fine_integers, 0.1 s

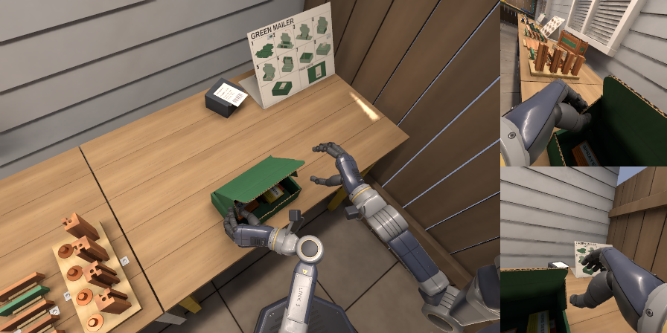R 508 -82 226, 70 35 -62, 71 -36 60, 67, tips 15 6 125, 21 88 125, 4 88 126, -12 88 121, -28 90 109. L 497 172 139, 90 8 -43, 3 -99 -12, 0, tips 15 -37 124, 21 -52 126, 4 -52 124, -13 -56 121, -27 -49 109. Base. Camera 228 298 896, 44 -26 -86, -40 -91 7
50791,-8228,22641,21011,16615,12688,6742,1550,576,12458,2139,8813,12486,386,8824,12554,-1238,8819,12118,-2751,9034,10884,49675,17232,13867,-25577,611,-16125,0,1537,-3723,12431,2057,-5196,12587,399,-5162,12419,-1255,-5561,12068,-2711,-4900,10939,0,0,0

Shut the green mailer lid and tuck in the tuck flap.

50825,-8275,24641,18818,18244,10885,6736,1557,585,12460,2095,8845,12507,389,8836,12553,-1235,8838,12119,-2789,8982,10902,49715,17295,13690,-25604,645,-16059,0,1375,-4657,12127,1997,-4265,12223,399,-5176,12427,-1254,-5568,12066,-2708,-4961,10934,8,4,1
